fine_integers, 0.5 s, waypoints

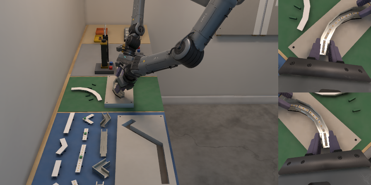R 346 -297 64, 49 37 -79, 61 -79 0, 26. L 394 -135 65, 21 -58 -79, -94 -34 0, 26. Base. Camera 771 1261 845, -29 -83 -48, -95 32 2
34610,-29653,6383,-26406,-8939,-9108,2589,39391,-13501,6465,21834,-15273,7537,2591,0,0,0

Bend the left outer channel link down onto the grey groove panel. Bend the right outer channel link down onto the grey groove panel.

34819,-29636,5594,-26429,-8844,-9142,0,39547,-13577,5713,21958,-15179,7572,0,-6,10,-1
